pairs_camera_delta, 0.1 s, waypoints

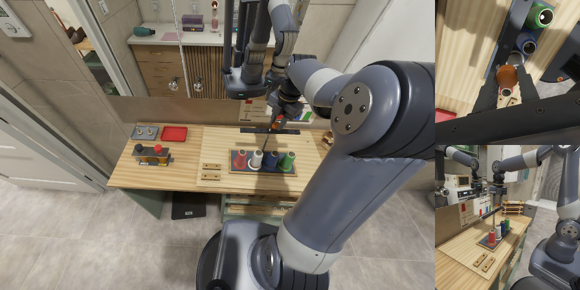R 231 -81 635, -1 60 80, 60 64 -48, 29. Base. Camera 718, 0 -60 -80

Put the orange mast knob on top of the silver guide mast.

position x=-9 y=+1 z=+18 rotation rx=+0.0 ry=+0.1 rz=+0.0 grip=-11 | base forward=+0 left=+0 turn_left=+0.0
